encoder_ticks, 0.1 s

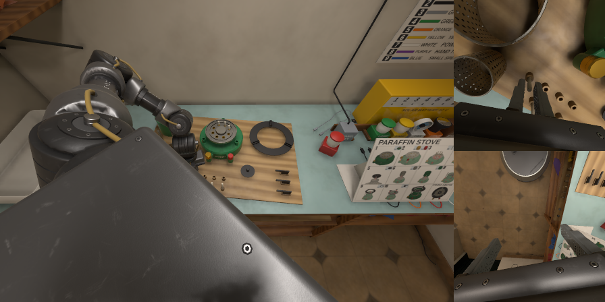R joints 133 43 -113 139 -72 26 -148, 375 -274 444, 0 0 -100, 48 88 0, 110. L joints 59 69 -111 120 -48 -32 11, 274 417 66, 0 0 -100, 87 -49 0, 17. Torso joints 895. Base. Head 43 56. Camera 102 49 779, 41 39 -83, 69 -73 0
3563,2541,761,3625,1226,2343,361,110,2719,2833,790,3409,1496,1680,2172,17,895,0,0,2048,2542,2681

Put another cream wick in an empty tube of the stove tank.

3563,2540,761,3625,1226,2343,362,110,2719,2833,790,3409,1496,1680,2172,1,895,0,0,2048,2542,2681
